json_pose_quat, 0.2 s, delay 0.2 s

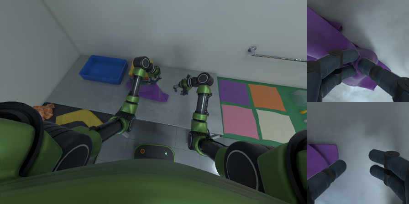R 564 -153 102, 15 16 -98, -18 -97 -18, 30, tips 0 -24 146, 12 23 147, -12 23 147. L 622 42 132, 12 -3 -99, 31 -95 7, 0, tips 0 8 143, 12 -8 145, -12 -8 144. Base. Head 5 62. Camera 98 5 784, 46 4 -88, 9 -100 0
{"right": {"position": [0.564, -0.153, 0.102], "rotation": [0.086, -0.989, 0.098, -0.070], "gripper": 0.030, "thumb": [0.000, -0.024, 0.146], "index": [0.012, 0.023, 0.147], "middle": [-0.012, 0.023, 0.147]}, "left": {"position": [0.622, 0.042, 0.132], "rotation": [0.025, 0.986, 0.157, 0.058], "gripper": 0.000, "thumb": [0.000, 0.008, 0.143], "index": [0.012, -0.008, 0.145], "middle": [-0.012, -0.008, 0.144]}, "base": [0.000, 0.000, 0.000], "head": [0.089, 1.083]}

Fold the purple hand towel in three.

{"right": {"index": [0.012, 0.023, 0.146]}, "left": {"position": [0.639, 0.022, 0.148], "rotation": [0.093, 0.983, 0.155, 0.039], "thumb": [0.000, 0.000, 0.139], "index": [0.012, -0.001, 0.142], "middle": [-0.012, -0.001, 0.142]}}
